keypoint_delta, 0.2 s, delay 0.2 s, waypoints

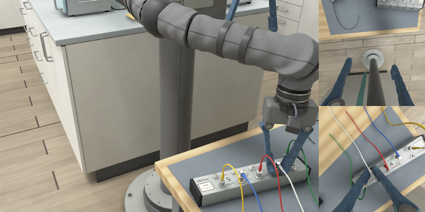R 260 491 547, -1 100 -9, -99 0 12, 10. L 251 284 883, 0 100 0, -98 0 -21, 124. Camera 546, 0 52 86, 100 1 0

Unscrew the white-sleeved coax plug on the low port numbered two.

R492500497501500525533500488 L500500500
